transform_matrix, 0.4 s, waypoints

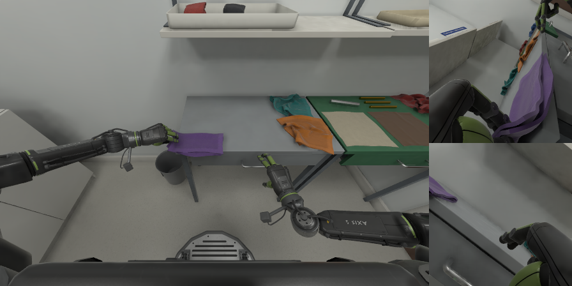R 391 -201 755, 67 12 -74, 72 13 68, 96, tips 15 -12 123, 24 106 124, 6 106 125, -10 40 66, -21 39 60. L 518 177 804, 50 -49 -71, -1 82 -57, 2, tips 15 -35 126, 24 -51 126, 8 -53 128, -10 -43 56, -22 -42 51. Base. Head 0 50. Camera 98 0 1280, 64 0 -76, 0 -100 0
right matrix: -0.180 0.724 0.666 0.391 0.984 0.130 0.124 -0.201 0.003 0.677 -0.736 0.755; gripper: 0.096; thumb: 0.015 -0.012 0.123; index: 0.024 0.106 0.124; middle: 0.006 0.106 0.125; ring: -0.010 0.040 0.066; little: -0.021 0.039 0.060
left matrix: -0.864 -0.006 0.503 0.518 -0.293 0.819 -0.494 0.177 -0.409 -0.574 -0.709 0.804; gripper: 0.002; thumb: 0.015 -0.035 0.126; index: 0.024 -0.051 0.126; middle: 0.008 -0.053 0.128; ring: -0.010 -0.043 0.056; little: -0.022 -0.042 0.051
base: 0.000 0.000 0.000
head: 0.000 0.870

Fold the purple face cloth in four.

right matrix: -0.180 0.724 0.666 0.390 0.984 0.130 0.124 -0.201 0.003 0.677 -0.736 0.755; middle: 0.006 0.107 0.125
left matrix: -0.866 -0.002 0.500 0.518 -0.230 0.889 -0.395 0.160 -0.444 -0.457 -0.771 0.825; gripper: 0.000; thumb: 0.017 -0.056 0.119; index: 0.021 -0.041 0.122; middle: 0.006 -0.042 0.122; ring: -0.010 -0.044 0.056; little: -0.021 -0.041 0.051
